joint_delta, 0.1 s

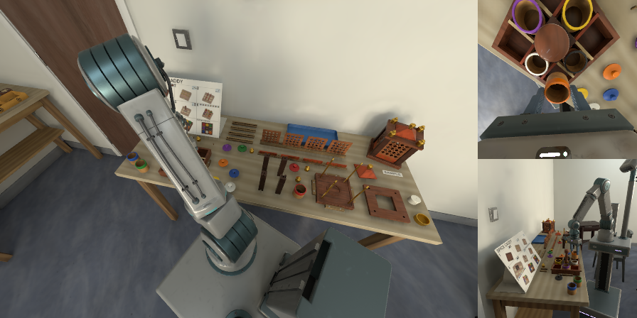R joints 5 29 -23 121 17 39 -17, 426 -164 108, -9 4 -99, -38 -92 0, 51. Torso joints 559. Base. Head -55 52. Camera -33 89 743, 36 -50 -79, -82 -58 0

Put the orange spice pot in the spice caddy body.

R504507504501504492497490 B500500500
